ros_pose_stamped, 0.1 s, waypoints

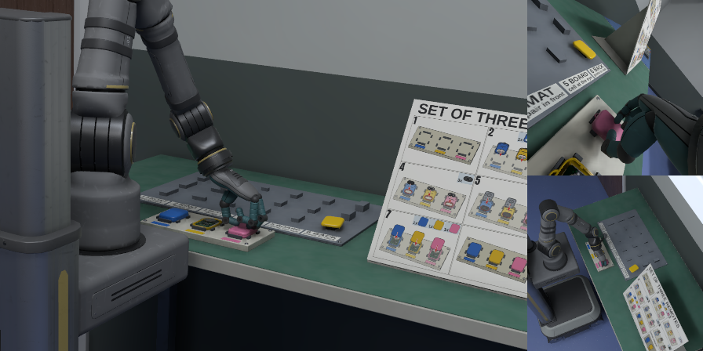R 320 -114 13, 1 0 -100, 0 -100 0, 6, tips 15 26 89, 15 53 90, 5 36 62. Base. Camera -993 -824 503, 86 44 -25, 47 -88 6
pose: {position: {x: 0.3203, y: -0.1143, z: 0.0134}, orientation: {x: -1.000, y: 0.000, z: -0.005, w: 0.000}}
gripper: {position: 0.0056}
thumb: {thumb_x: 0.0146, thumb_y: 0.0263, thumb_z: 0.0890}
index: {index_x: 0.0152, index_y: 0.0525, index_z: 0.0897}
middle: {middle_x: 0.0053, middle_y: 0.0364, middle_z: 0.0622}
base: {forward: 0.0000, left: 0.0000, turn_left: 0.000}

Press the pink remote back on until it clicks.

pose: {position: {x: 0.3192, y: -0.1149, z: 0.0203}, orientation: {x: -1.000, y: 0.005, z: 0.001, w: -0.001}}
gripper: {position: 0.0145}
thumb: {thumb_x: 0.0146, thumb_y: 0.0203, thumb_z: 0.0940}
index: {index_x: 0.0132, index_y: 0.0604, index_z: 0.0952}
middle: {middle_x: 0.0053, middle_y: 0.0365, middle_z: 0.0630}
